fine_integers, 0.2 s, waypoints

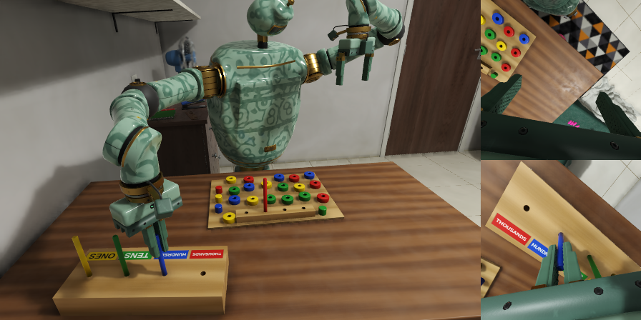R 565 -549 119, 1 1 -100, 38 -93 0, 9. L 381 162 333, 0 0 -100, 0 100 0, 110. Camera 996 -588 477, -80 42 -42, 48 87 -5
56468,-54932,11940,-30778,-6000,-138,877,38134,16168,33301,-64,31368,61,11000

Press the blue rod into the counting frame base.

56382,-54925,11990,-30677,-6012,-136,0,38156,16131,33279,-93,31370,58,11000
